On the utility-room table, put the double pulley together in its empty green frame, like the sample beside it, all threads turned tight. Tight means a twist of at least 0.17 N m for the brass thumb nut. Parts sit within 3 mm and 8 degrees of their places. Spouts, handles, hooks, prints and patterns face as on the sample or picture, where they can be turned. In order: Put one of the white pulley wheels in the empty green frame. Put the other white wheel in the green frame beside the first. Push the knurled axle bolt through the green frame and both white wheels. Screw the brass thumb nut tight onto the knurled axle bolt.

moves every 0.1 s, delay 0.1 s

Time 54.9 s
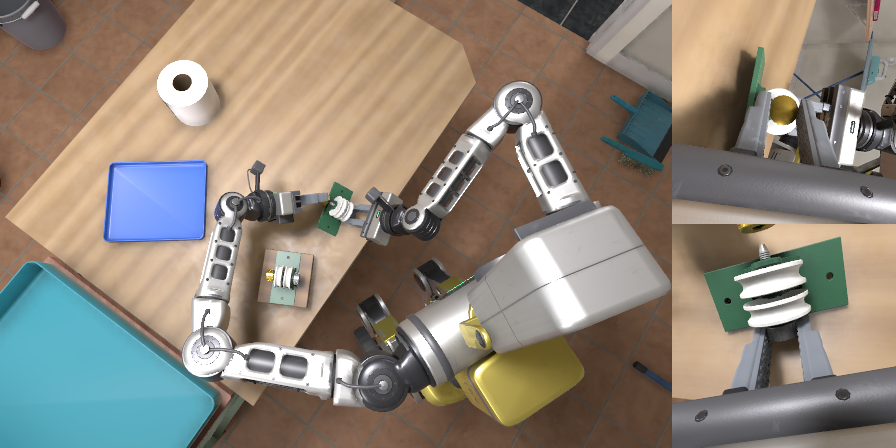C578 R511754306437573525537501593023e591694345 L497741313586545525550416480024e448697230

L505504498
L505503498
L504502498
L502501499
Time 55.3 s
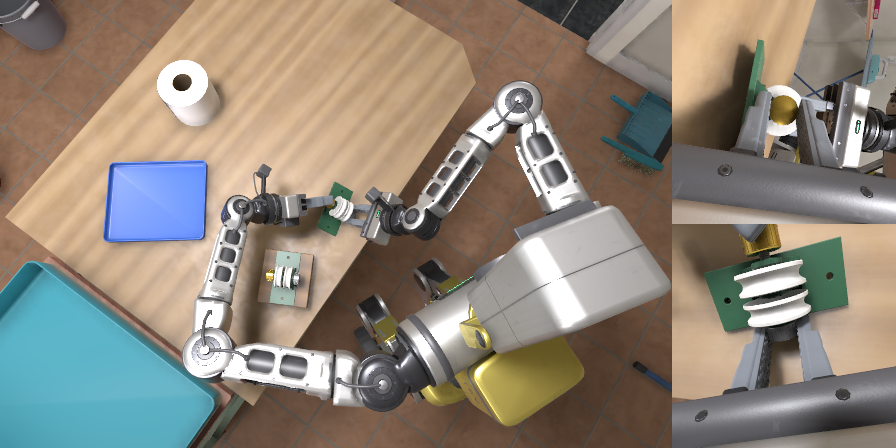C578 R512754306437573524537501593023e591694345 L499743312586545524550416480024e448698229

hold
hold
L501500500500500500510
hold
hold
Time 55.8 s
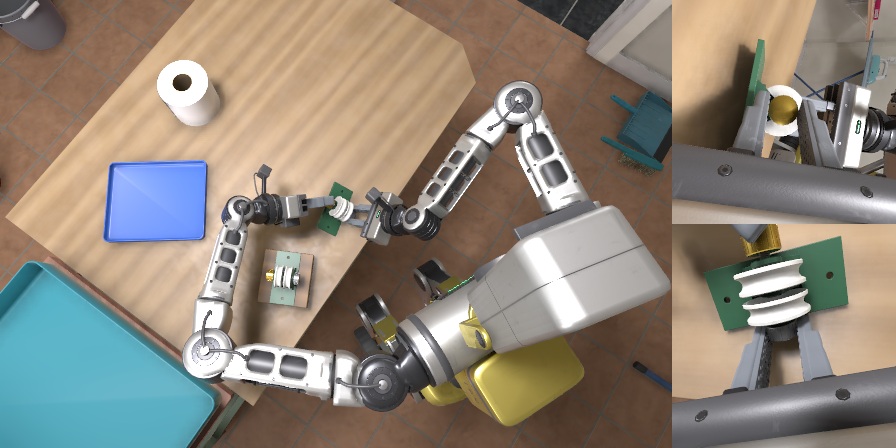C578 R512754306437573524537501593023e591694345 L499743312586545525550416480034e448698229

hold
L500501500499502500500
L501501499496506501500
L501501499494509502500
L501500500494510503500
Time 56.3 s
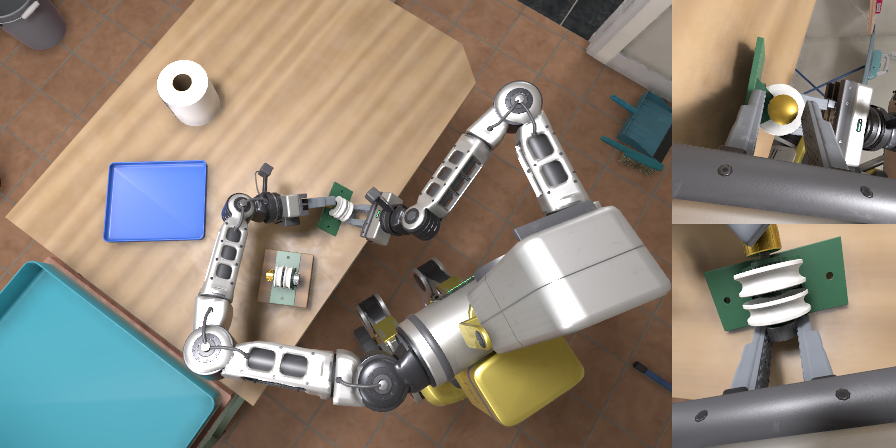C578 R511754306437574524537501593023e591694345 L500743312587546520550415480034e448698231

L500500499494511503500
L500500499494511503500
L500500499494511503500
L500500499493511503500
